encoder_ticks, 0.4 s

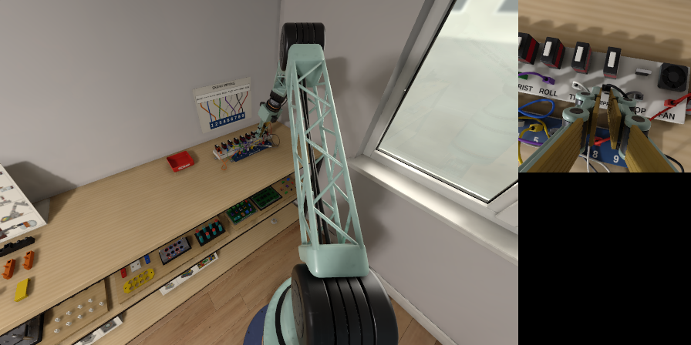R joints 35 58 72 31 40 -60, 947 -513 73, 38 14 -91, 7 -99 -12, 11. Torso joints 166. Base. Camera 47 160 751, 59 -44 -68, -60 -80 0
2450,2709,2865,2404,2502,1364,11,166,0,0,2048

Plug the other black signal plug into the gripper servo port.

2450,2711,2868,2404,2497,1364,0,166,0,0,2048
